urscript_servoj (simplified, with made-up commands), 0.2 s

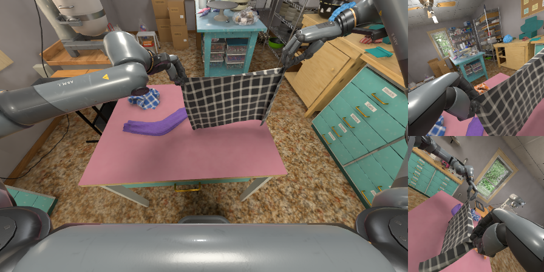R joints 59 69 -24 75 123 -91 -54, 607 -303 457, 5 26 -96, 19 95 26, 0, tips 13 46 120, 24 52 123, 6 57 124, -13 51 121. L joints 61 74 -55 126 56 -50 74, 591 82 399, 12 -39 -91, -97 15 -19, 0, tips 16 -46 120, 24 -55 125, 6 -56 125, -13 -50 121. Torso joints 640. Base. Head 0 54. Camera 123 0 700, 58 0 -81, 0 -100 0
right: servoj([1.0241, 1.2057, -0.4210, 1.3003, 2.1507, -1.5898, -0.9433])
right: rq_move(255)
right: set_thumb([0.013, 0.046, 0.120])
right: set_index([0.024, 0.052, 0.123])
right: set_middle([0.006, 0.057, 0.124])
right: set_ring([-0.013, 0.051, 0.121])
left: servoj([1.0644, 1.2956, -0.9659, 2.1990, 0.9741, -0.8724, 1.2864])
left: rq_move(255)
left: set_thumb([0.016, -0.046, 0.120])
left: set_index([0.024, -0.055, 0.125])
left: set_middle([0.006, -0.056, 0.125])
left: set_ring([-0.013, -0.050, 0.121])
set_torso([0.640])
set_base([0.000, 0.000, 0.0000])
set_head([-0.0008, 0.9495])

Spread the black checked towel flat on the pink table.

right: servoj([1.0562, 1.1586, -0.4432, 1.2341, 2.1285, -1.6517, -1.0041])
right: set_thumb([0.021, 0.069, 0.108])
right: set_index([0.023, 0.038, 0.116])
right: set_middle([0.006, 0.048, 0.119])
left: servoj([1.1391, 1.3077, -0.9531, 2.1714, 1.1245, -0.9066, 1.1308])
left: set_thumb([0.021, -0.070, 0.107])
left: set_index([0.022, -0.036, 0.116])
left: set_middle([0.006, -0.045, 0.120])
set_base([0.000, 0.000, 0.0002])
